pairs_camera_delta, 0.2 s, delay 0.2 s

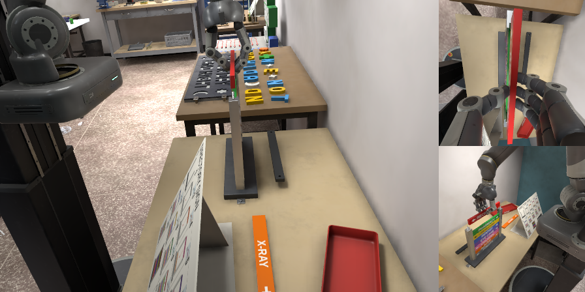R 37 -240 986, 20 86 48, 98 -16 -13, 6, tips 0 -15 174, 30 14 177, 0 14 177, -30 14 177. Base. Camera 623, -9 -87 -48

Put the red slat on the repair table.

position x=+25 y=+5 z=-29 rotation rx=-0.3 ry=-2.6 rz=-1.4 grip=-6 thumb thumb_x=+0 thumb_y=+28 thumb_z=-15 index index_x=+0 index_y=-15 index_z=-6 middle middle_x=+0 middle_y=-16 middle_z=-6 ring ring_x=+0 ring_y=-16 ring_z=-6
